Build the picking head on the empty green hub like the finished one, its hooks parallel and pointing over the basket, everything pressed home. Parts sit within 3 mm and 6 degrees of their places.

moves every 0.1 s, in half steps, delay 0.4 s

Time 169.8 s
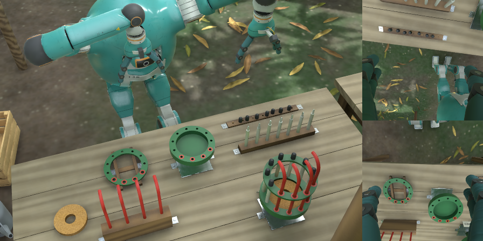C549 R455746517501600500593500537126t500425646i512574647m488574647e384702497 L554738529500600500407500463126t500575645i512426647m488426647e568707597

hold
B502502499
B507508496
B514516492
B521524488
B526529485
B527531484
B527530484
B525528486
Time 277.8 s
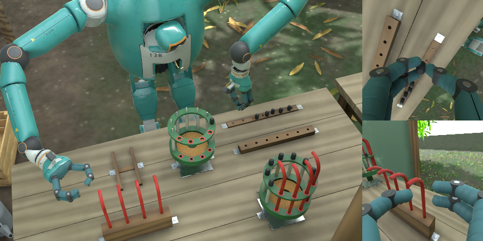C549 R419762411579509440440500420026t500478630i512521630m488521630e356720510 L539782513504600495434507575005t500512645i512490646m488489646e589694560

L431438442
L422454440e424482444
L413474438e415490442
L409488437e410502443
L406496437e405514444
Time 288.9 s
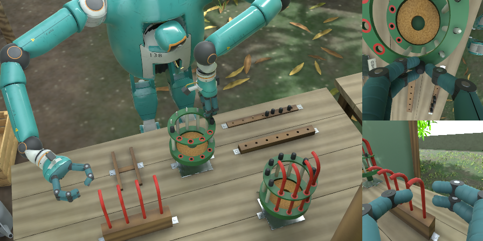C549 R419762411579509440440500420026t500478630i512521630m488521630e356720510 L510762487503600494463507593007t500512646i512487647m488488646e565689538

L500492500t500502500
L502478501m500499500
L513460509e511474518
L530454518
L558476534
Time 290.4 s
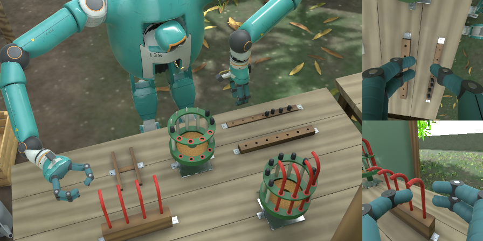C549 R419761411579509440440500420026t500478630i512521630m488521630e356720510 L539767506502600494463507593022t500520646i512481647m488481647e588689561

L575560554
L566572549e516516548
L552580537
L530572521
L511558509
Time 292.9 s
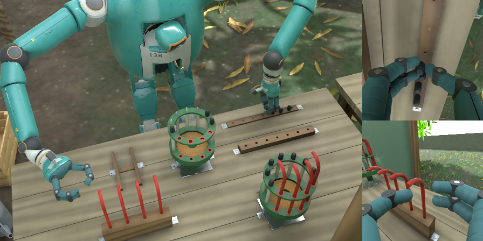C549 R419761411579509440440500420026t500478630i512521630m488521630e356720510 L571805528502600494463507593006t500511645i512488646m488488646e602705583

L433434449
L431436451e467472440
L430436450
L433434449
L433434449
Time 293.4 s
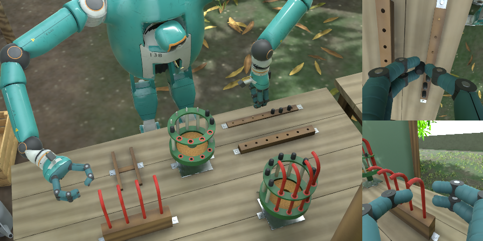C549 R419762411579509440440500420026t500478630i512521630m488521630e356720510 L556785518502600494464507593005t500511645i512488647m488489646e598697576

L433434449
L430436450e448470444
L426440451e441470443
L422448453500496500500e437476445
L422460456500482500500
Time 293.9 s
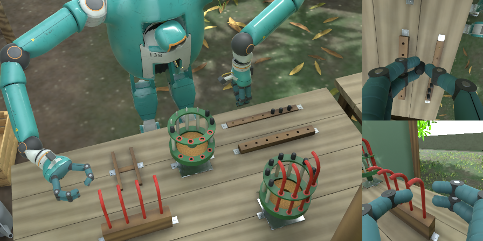C549 R419762411579509440440500420026t500478630i512521630m488521630e356720510 L537768504502600494463506593005t500511645i512488647m488489646e589690560

L422474461500470500500
L424490468500464500500
L426494473500464500500
L427500474499464502500e434494464
L426502475497464500500e428492467
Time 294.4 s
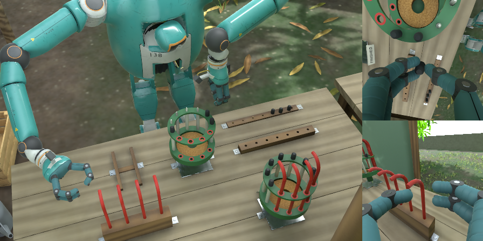C549 R419761411579509440440499420026t500478630i512521630m488521630e356720510 L517754492503600495455506589005t500511645i512488647m488489646e572684545

L426500475498464499500
L426500475500464500500
L433502476499464502500
L442506479499466502500
L452518482500478500500
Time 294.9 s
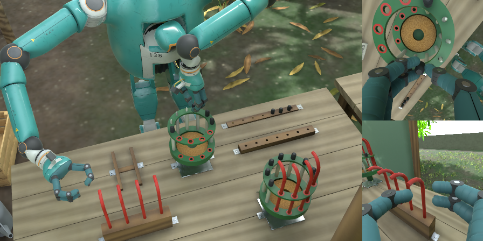C549 R419762411579509440440500420026t500478630i512521630m488521630e356720510 L497753485505600496428506569005t500511645i512488647m488489646e554682534

L466528487
L482522493
hold
L503500500499500502500
hold
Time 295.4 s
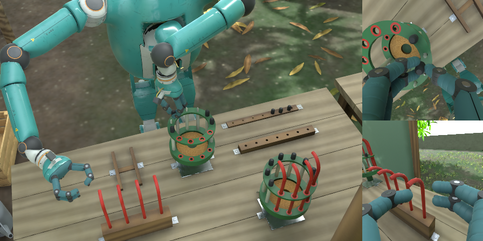C549 R419762411579509440440500420026t500478630i512521630m488521630e356720510 L481756480506600498412506548005t500511645i512488647m488489646e536685528

L500500500
hold
hold
L497504500500500497500
L497508500498500496500
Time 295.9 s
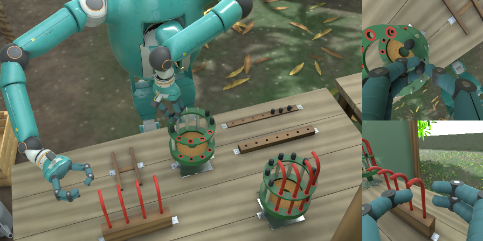C549 R419762411579509440440500420026t500478630i512521630m488521630e356720510 L479757479505600497412506548005t500511645i512488647m488489646e534687527

L497514500
L500516500e496500499
L500512500
hold
hold
hold
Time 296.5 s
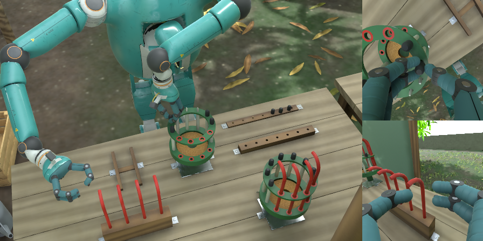C549 R419762411579509440440500420026t500478630i512521630m488521630e356720510 L479760479507600496412508548005t500511645i512488647m488489646e533687527

L500508500
L500512500t500499499i500501499m500500499
L500510500t500505500i500496500m500496500
L500504500t500509501i500493500m500493501
Lt500509501i500493500m500492501
L500502500
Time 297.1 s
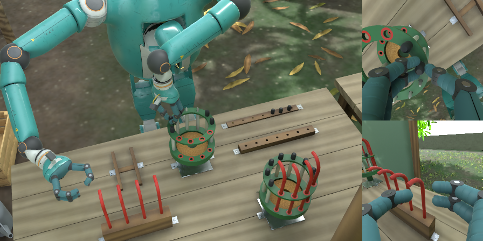C549 R419762411579509440440500420026t500478630i512521630m488521630e356720510 L479761479507600496412508548005t500511645i512488647m488489646e532688527

L500502500i500498500m500497500
hold
L500490500
L502478501
L510458504
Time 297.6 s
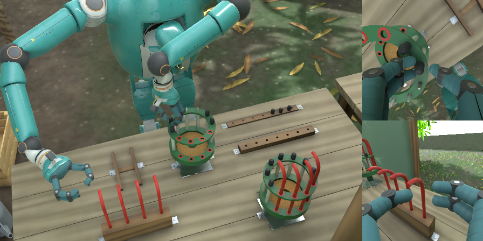C549 R419762411579509440440500420026t500478630i512521630m488521630e356720510 L479763479507600496412508548021t500520646i512481646m488481647e532688526

L526450510
L558466519
L587488528e581476528
L602502533
L600500534
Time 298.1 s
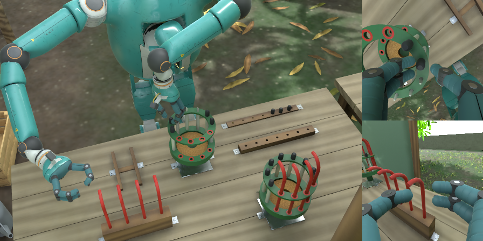C549 R419762411579509440440500420026t500478630i512521630m488521630e356720510 L480758479507600496413508548023t500521646i512481647m488480647e533686527

L599504536
L599506536e580494548
L595514537501502498500e574496551
L591520542500506500500
L587534546501518498500
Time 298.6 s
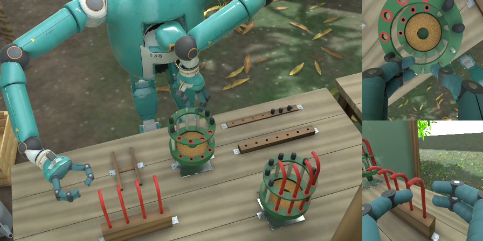C549 R419762411579509440440500420026t500478630i512521630m488521630e356720510 L501754486507600496413508548023t500521646i512481647m488480647e554681535

L584540549501526498500
L579546553502530501500
L576550553502528501500e560522562
L573552553501526498500e551518563
L573552553500528500500e547524565
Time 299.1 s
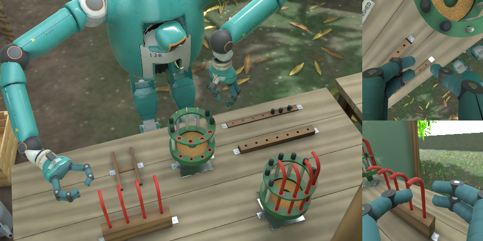C549 R419762411579509440440500420026t500478630i512521630m488521630e356720510 L527758497507600495416508553023t500521646i512481647m488480647e575682549

L576550553500528500500e546522572
L576552556503526500500e539524568
L576548553500526500500e533524571
L573548550500528500500e529516573
L572552552502530501500
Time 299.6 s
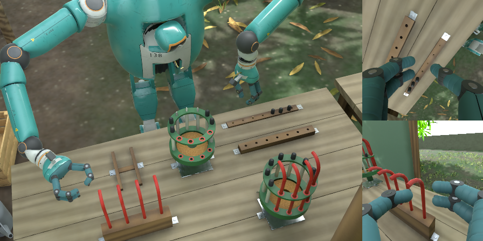C549 R419761411579509440440499420026t500478630i512521630m488521630e356720510 L547772511505600494433508573023t500521646i512481647m488480647e591688566

L567552548500528500500
L557562539500520500500
L542570528500514500500
L522564517
L508552507
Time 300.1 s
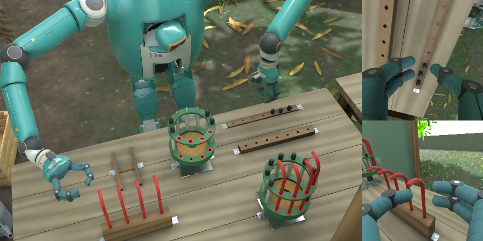C549 R419762411579509440440500420026t500478630i512521630m488521630e356720510 L568786525503600494454507588023t500521646i512481647m488480647e600693585

L500530500
hold
hold
hold
L501518498
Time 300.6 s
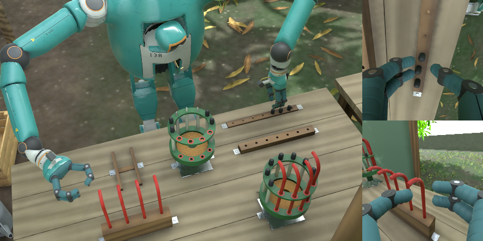C549 R419762411579509440440500420026t500478630i512521630m488521630e356720510 L577802531502600494464507593023t500521646i512481647m488480647e602700589

L503536500t500495500i500504500m500504500
L503542500t500494500i500505500m500505500e497516473
L501536498t500494500i500505500m500505500
L500522500t500495500i500505500m500505500
Lt500498500i500501500m500501500
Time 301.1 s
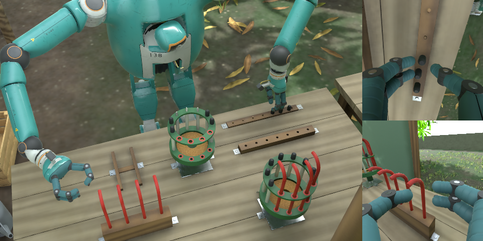C549 R419762411579509440440500420026t500478630i512521630m488521630e356720510 L577806531503600494464507593023t500521646i512481647m488480647e602701588

Lt500495498i500503499m500504499
Lt500494497i500505498m500505498
L498496499
L498476499t500498499i500503499m500502499
L497452497i500502500m500501500
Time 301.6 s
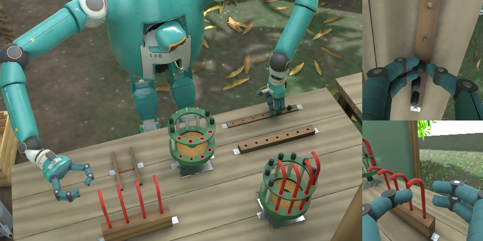C549 R419761411579509440440500420026t500478630i512521630m488521630e356720510 L578812531502600494464507593010t500514646i512486647m488486647e602704584

L485432490
L469424478t500498500
L451426465
L436434455
L428438448t500497499i500503499m500502499e477476441
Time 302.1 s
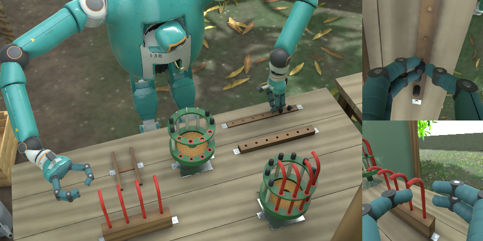C549 R419762411579509440440500420026t500478630i512521630m488521630e356720510 L577805531503600493464507593006t500511644i512488646m488489646e602701586

L427438447e473472437
L428438448
L430442450
L431438448
L428438448
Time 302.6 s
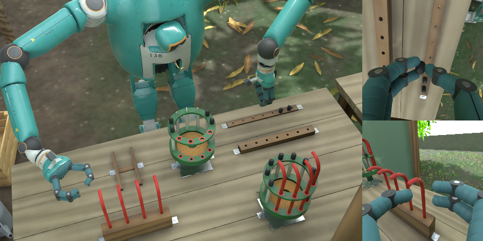C549 R419761411579509440440499420026t500478630i512521630m488521630e356720510 L561786520503600493464507593005t500511645i512488646m488489646e599695580

L427440450t500496499e452468440
L428440448i500504499e448470441
L429440451m500502500e447474446
L427442453500498500500m500503499
L428454461500488500500
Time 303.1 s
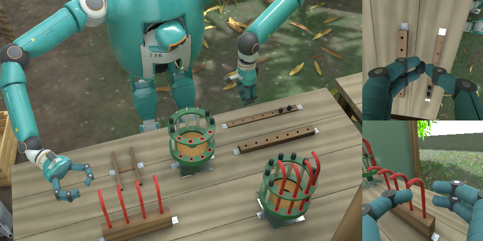C549 R419762411579509440440500420026t500478630i512521630m488521630e356720510 L542770507502600494464507593005t500511645i512488646m488489646e590689564

L430464468500476500500
L438478480500468500500
L445488490500466500500t500497499m500502500
L451496495499464502500
L454500498499464502500e462486480
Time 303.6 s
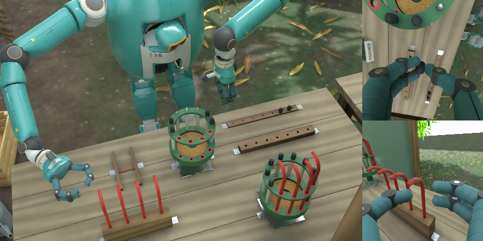C549 R419762411579509440440500420026t500478630i512521630m488521630e356720510 L522755495503600494458506591005t500511645i512488647m488489646e576682549

L460504500500464500500t500498499i500503499
L464506498500466500500i500502499m500501499
L469516497500478500500t500499499
L473528495500492500500t500499500
L485522495t500498499m500501500
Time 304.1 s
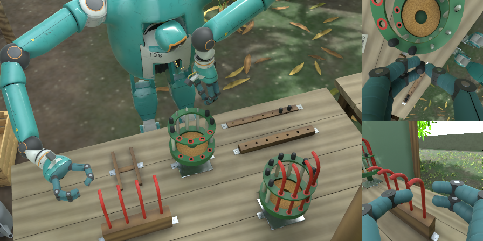C549 R419762411579509440440500420026t500478630i512521630m488521630e356720510 L508753493504600496431506572005t500511645i512489647m488489646e564678542

L494508498t500495499i500503499m500503500
Lt500494498i500504499
Lt500495498m500503499
Lt500497499i500503499m500502499
L501504498502500501500t500498499
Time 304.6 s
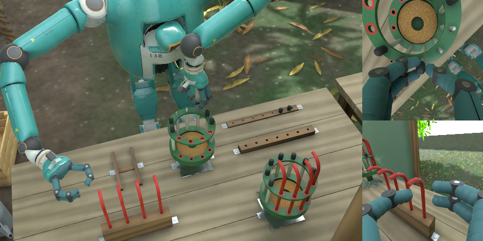C549 R419762411579509440440500420026t500478630i512521630m488521630e356720510 L502757492505600496422506562006t500512646i512489646m488489646e557679537

L503508500502500504500t500499499i500502499m500501499
L502514501
L500516500t500499500
L500512500t500497499
Lt500495498i500504499m500503499
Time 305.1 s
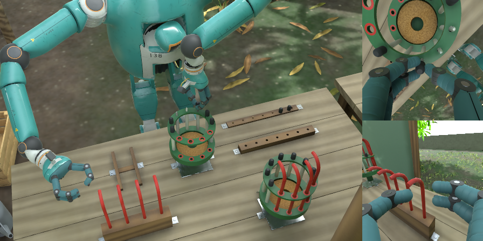C549 R419762411579509440440500420026t500478630i512521630m488521630e356720510 L502758492504600497422505562005t500511645i512489647m488489646e557680537

hold
hold
L500506500t500498500i500502500m500501500
L500510500t500501500i500500499m500499500
L499510502t500502500i500498500m500498500
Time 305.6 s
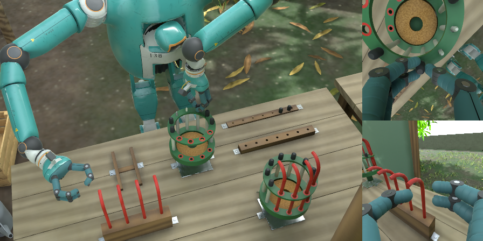C549 R419762411579509440440500420026t500478630i512521630m488521630e356720510 L502761492503600497422504563005t500511645i512489646m488489646e558681536

Lt500503500i500497500m500497500
L500502500t500504500i500496500m500496500
L500502500t500507500i500493500m500493500
L500504500t500506500i500495500m500495500
L500500500
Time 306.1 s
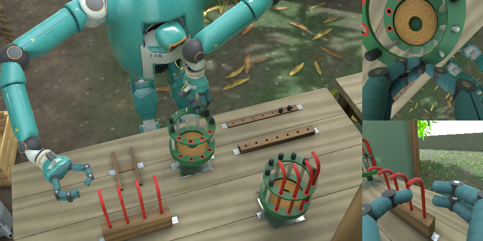C549 R419762411579509440440500420026t500478630i512521630m488521630e356720510 L502762492503600497422504562007t500512645i512488646m488488646e558682536

L500490500
L503478500t500501500
L514460499m500499500e508478515
L530450499e519474524
L562468501e541486533
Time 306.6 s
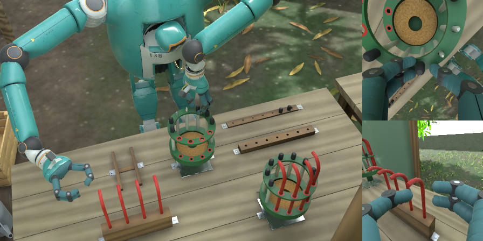C549 R419762411579509440440500420026t500478630i512521630m488521630e356720510 L502762492503600497422504563021t500520646i512481647m488482646e558683536

L591496505e561502540
L602518517e570512545
L600526528500502500500e570514550
L591536539500504500500e566514555
L584542547501506498500
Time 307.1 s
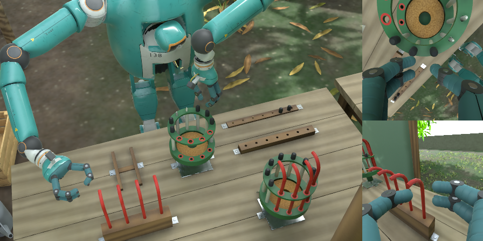C549 R419761411579509440440500420026t500478630i512521630m488521630e356720510 L511754492503600497422505562022t500520646i512481647m488481646e562678541

L581544550500508497500
L580550551498508499500
L580550554500506500500
L579548553500506500500
L579548553501506498500e539518565
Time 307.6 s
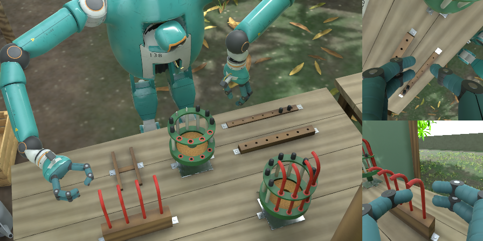C549 R419761411579509440440499420026t500478630i512521630m488521630e356720510 L537763501503600497424505565022t500520646i512481647m488481646e581682555

L579548553501506498500e533516566
L579548553498506499500e529518567
L579546553498506499500
L580548554500506500500
L577550551500506500500
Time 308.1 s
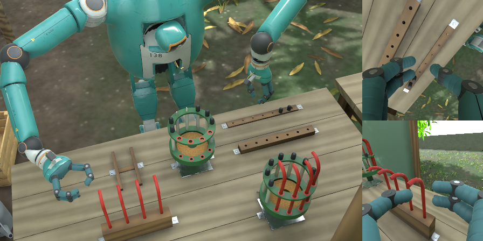C549 R419762411579509440440500420026t500478630i512521630m488521630e356720510 L558776515504600496429505570022t500520646i512481647m488481646e594688572

L567562545498506499500
L552574535
L528570519501502498500
L512556508
L501530498
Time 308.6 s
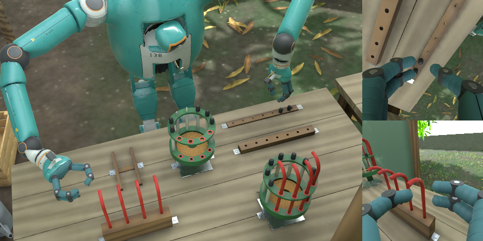C549 R419762411579509440440500420026t500478630i512521630m488521630e356720510 L580789529504600495433506574022t500520646i512481647m488481646e601693591

L500510500
hold
hold
L498518499e499500489
L498536499499500502500t500496500i500504500m500503500e499506480
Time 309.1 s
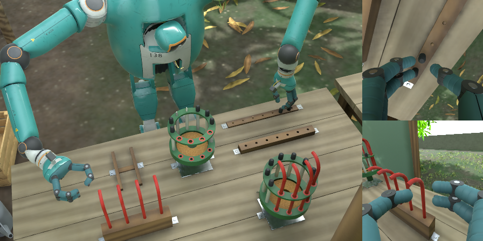C549 R419762411579509440440500420026t500478630i512521630m488521630e356720510 L585803533504600496434506575022t500520646i512481647m488481646e603699591

L498542499t500495500i500505500m500504500
L500536500t500495500i500505500
L502522501t500495500i500505500m500504500
Lt500496500i500504500m500504500
Lm500504500
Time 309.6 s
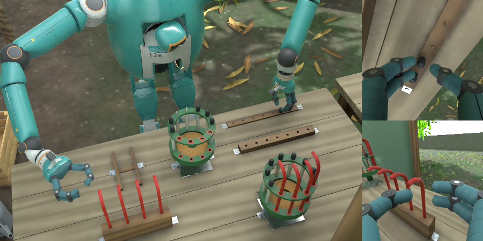C549 R419762411579509440440500420026t500478630i512521630m488521630e356720510 L585808533504600495434506575019t500519646i512483647m488482646e602700588

Lt500498499i500502499m500501500
L500496500t500496499i500503499m500501500
L500476500t500497499
L497452497t500497499
L482432487i500503499m500501499
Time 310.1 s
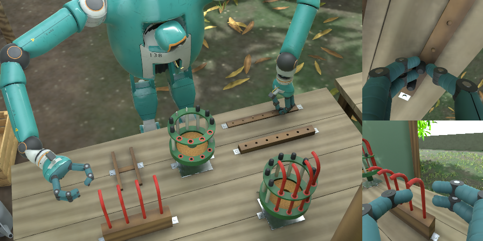C549 R419762411579509440440500420026t500478630i512521630m488521630e356720510 L585812532504600495434506575008t500513646i512488647m488488646e602702586

L464422477
L446428464
L433438455m500501500
L426444451e480476443
L423442449
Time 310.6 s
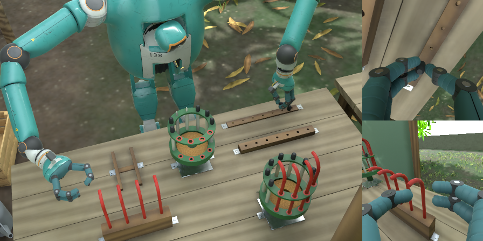C549 R419761411579509440440500420026t500478630i512521630m488521630e356720510 L583801531504600495434507575006t500511645i512489647m488488646e602698589

L424442450
L424442450
L426442449
L423442449e460470439
L424444450
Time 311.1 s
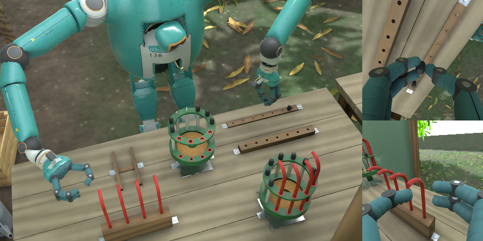C549 R419762411579509440440500420026t500478630i512521630m488521630e356720510 L564784519504600495434507575006t500511645i512489647m488488646e598692579

L424442450
L426444451
L423444449
L419450453e439478445
L412456458e432476447
